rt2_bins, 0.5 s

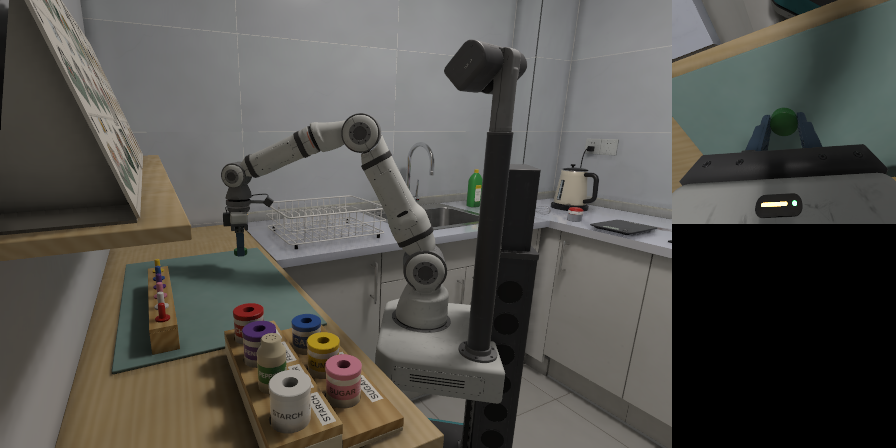R 595 31 78, 1 0 -100, -44 90 0, 37. Base. Camera 84 1053 435, 20 -95 -24, -98 -21 0

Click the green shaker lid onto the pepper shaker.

0 80 212 143 128 128 128 192 128 128 128
